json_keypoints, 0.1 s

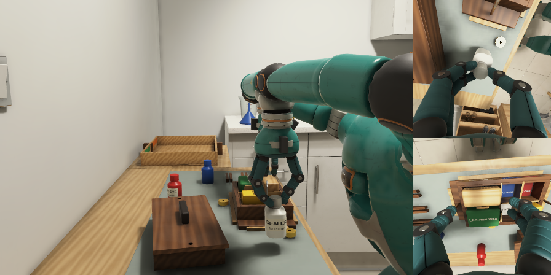R 362 -91 945, 0 0 -100, 1 100 0, 94, tips 0 -56 145, 12 55 146, -12 55 146. L 385 190 948, -1 -1 -100, -98 -19 1, 16, tips 0 16 145, 12 -17 146, -12 -17 146. Base. Camera 512 904 1197, 2 -99 -17, -100 -1 -2
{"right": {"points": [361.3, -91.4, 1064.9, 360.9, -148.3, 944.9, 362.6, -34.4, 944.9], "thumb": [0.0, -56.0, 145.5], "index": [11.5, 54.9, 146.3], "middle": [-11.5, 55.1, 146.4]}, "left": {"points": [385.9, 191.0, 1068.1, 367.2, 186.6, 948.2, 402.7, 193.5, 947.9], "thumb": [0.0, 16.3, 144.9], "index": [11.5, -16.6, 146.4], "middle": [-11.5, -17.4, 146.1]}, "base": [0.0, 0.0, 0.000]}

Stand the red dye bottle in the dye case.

{"right": {"points": [402.8, -95.8, 1097.9, 402.3, -153.2, 977.9, 404.0, -38.2, 977.9], "thumb": [0.0, -57.2, 145.4], "index": [11.5, 55.4, 146.2], "middle": [-11.5, 55.6, 146.3]}, "left": {"points": [389.7, 163.6, 1117.1, 379.3, 158.2, 997.2, 398.7, 166.7, 997.0], "thumb": [0.0, 1.0, 138.5], "index": [11.5, -4.5, 142.4], "middle": [-11.5, -5.4, 142.1]}}
